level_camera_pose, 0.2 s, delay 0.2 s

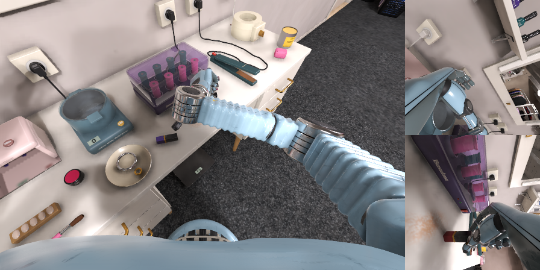R 39 427 444, 65 74 17, -22 -3 98, 14, tips 17 60 130, 16 115 127, 7 68 81, -9 62 64, -21 61 56. L -416 183 262, 65 -11 75, 68 -36 -64, 108, tips 16 -23 126, 25 -155 127, 7 -155 127, -11 -156 122, -28 -156 103. Camera 501, 0 85 53, 100 0 0
R510607361565574517478497598014t500500500i500500500m500500500r500500500l500500500 L396546315565489575568464436108t500500500i500500500m500500500r500500500l500500500

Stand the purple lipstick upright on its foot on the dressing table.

R507599357551585513479497598011t499503497m500501501r500500504l501500506
